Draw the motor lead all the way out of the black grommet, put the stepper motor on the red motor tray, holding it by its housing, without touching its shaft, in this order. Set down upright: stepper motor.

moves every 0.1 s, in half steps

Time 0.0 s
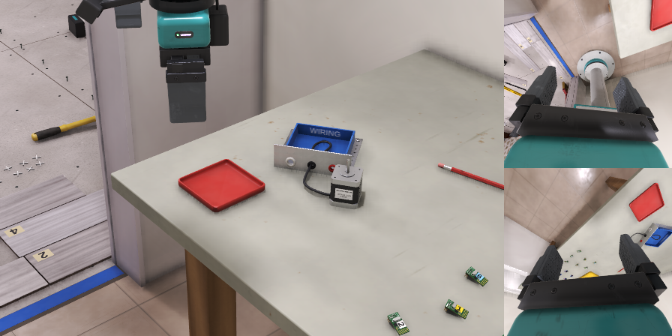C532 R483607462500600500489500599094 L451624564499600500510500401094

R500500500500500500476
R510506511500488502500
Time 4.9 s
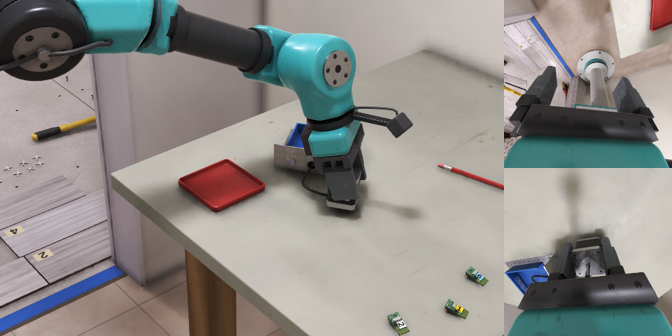C532 R537667506527596491469500405042 L451624564499600500510500401094

R476484433500528502500
R472490423500534502500
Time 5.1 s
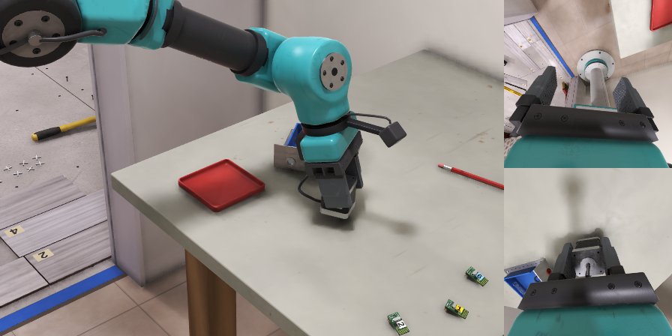C532 R534666498525596488458500409042 L451624564499600500510500401094

R470492422500540502500
R470496424500542500500
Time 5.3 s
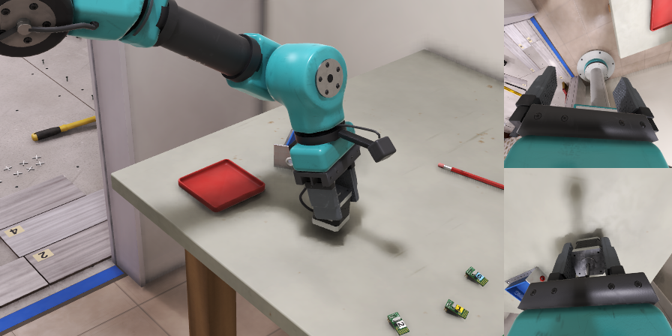C532 R531666489523596484444500417042 L451624564499600500510500401094

R470496422500544500500
R470496424500544502500
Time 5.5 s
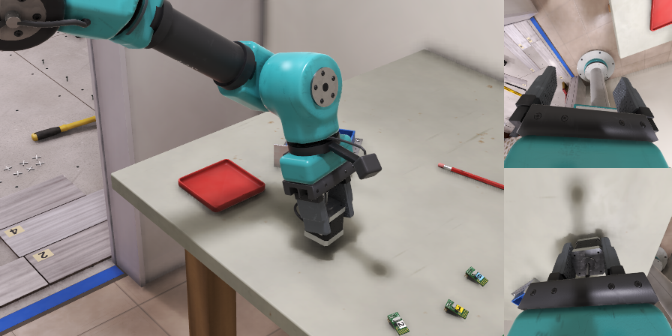C532 R527666480520596481431500428042 L451624564499600500510500401094

R470496424500542502500
R470496424500538500500
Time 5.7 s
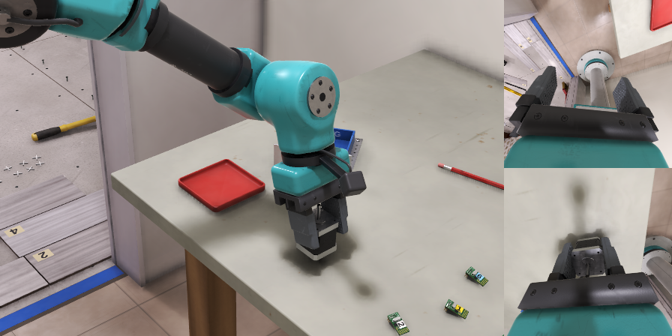C532 R524666472517596478420500440042 L451624564499600500510500401094

R472496423500534500500
R477496439500526502500
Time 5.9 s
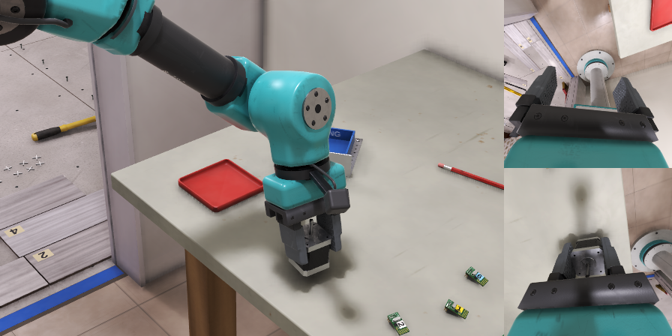C532 R521666464514596477414500450042 L451624564499600500510500401094

R481496454500516502500
R490496475500508500500
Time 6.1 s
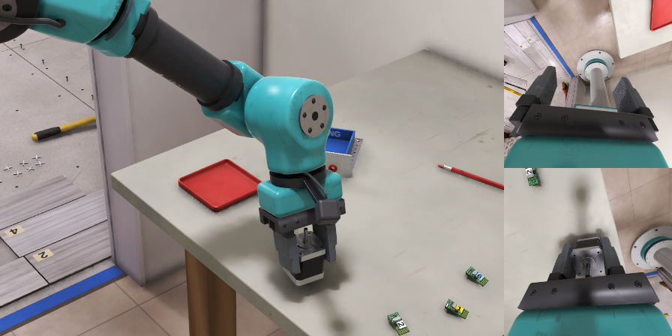C532 R519665460512596476411500454042 L451624564499600500510500401094

hold
hold
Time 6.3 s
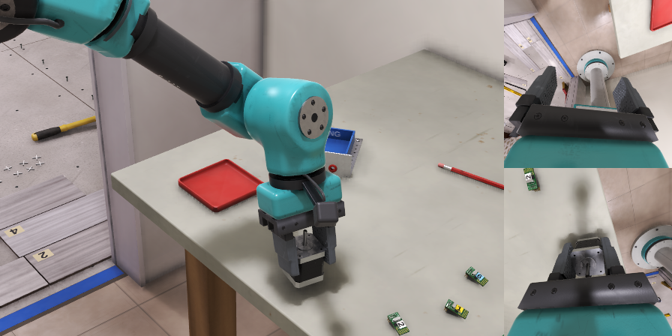C532 R519665459512596476411500455042 L451624564499600500510500401094

hold
R488494512500518500500
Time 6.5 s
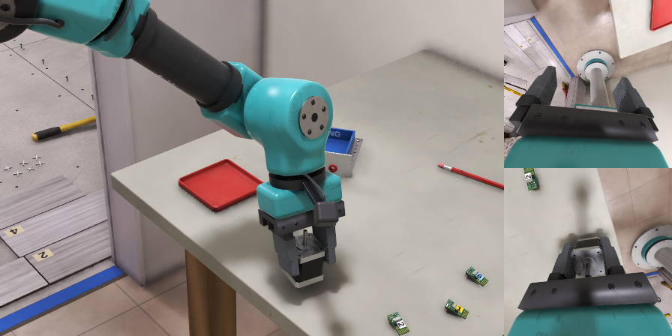C532 R519665459512596476410500456042 L451624564499600500510500401094

R473488524500540500500
R463484538500560500500
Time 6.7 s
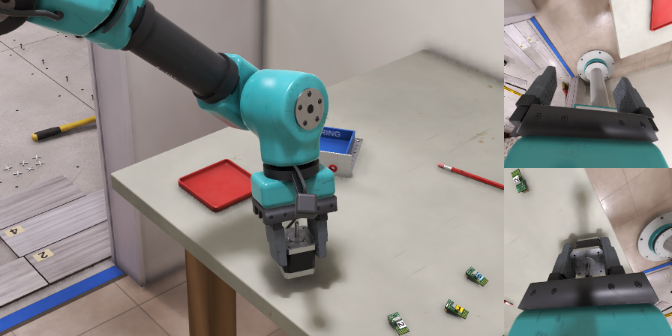C532 R516664463507596474403500474042 L451624564499600500510500401094

R456484545500574500500
R450482558500580500500
